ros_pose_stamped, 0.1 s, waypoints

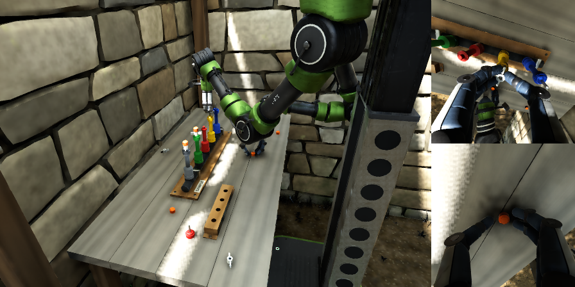R 300 -171 819, -1 0 -100, -82 -57 1, 31, tips 0 -25 145, 12 24 146, -12 24 146. L 500 -183 1009, -1 4 -100, 17 -98 -4, 4, tips 0 10 145, 12 -9 147, -12 -15 146. Base. Camera 133 889 1476, 27 -83 -50, -96 -28 -5
right_pose: {position: {x: 0.2997, y: -0.1710, z: 0.8187}, orientation: {x: 0.887, y: -0.463, z: -0.003, w: 0.002}}
right_gripper: {position: 0.0311}
right_thumb: {thumb_x: 0.0000, thumb_y: -0.0246, thumb_z: 0.1446}
right_index: {index_x: 0.0115, index_y: 0.0237, index_z: 0.1462}
right_middle: {middle_x: -0.0115, middle_y: 0.0236, middle_z: 0.1460}
left_pose: {position: {x: 0.5002, y: -0.1831, z: 1.0089}, orientation: {x: -0.996, y: -0.084, z: 0.001, w: 0.022}}
left_gripper: {position: 0.0045}
left_thumb: {thumb_x: 0.0000, thumb_y: 0.0098, thumb_z: 0.1453}
left_index: {index_x: 0.0115, index_y: -0.0086, index_z: 0.1465}
left_middle: {middle_x: -0.0115, middle_y: -0.0150, middle_z: 0.1465}
base: {forward: 0.0000, left: 0.0000, turn_left: 0.000}

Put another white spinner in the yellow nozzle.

right_pose: {position: {x: 0.2999, y: -0.1702, z: 0.8181}, orientation: {x: 0.887, y: -0.463, z: -0.002, w: 0.002}}
right_gripper: {position: 0.0257}
right_thumb: {thumb_x: 0.0000, thumb_y: -0.0203, thumb_z: 0.1437}
right_index: {index_x: 0.0115, index_y: 0.0193, index_z: 0.1453}
right_middle: {middle_x: -0.0115, middle_y: 0.0197, middle_z: 0.1451}
left_pose: {position: {x: 0.5002, y: -0.1831, z: 0.9929}, orientation: {x: -0.996, y: -0.084, z: 0.001, w: 0.022}}
left_gripper: {position: 0.0000}
left_thumb: {thumb_x: 0.0000, thumb_y: 0.0018, thumb_z: 0.1422}
left_index: {index_x: 0.0115, index_y: -0.0033, index_z: 0.1443}
left_middle: {middle_x: -0.0115, middle_y: -0.0074, middle_z: 0.1445}
base: {forward: -0.0003, left: 0.0005, turn_left: 0.000}
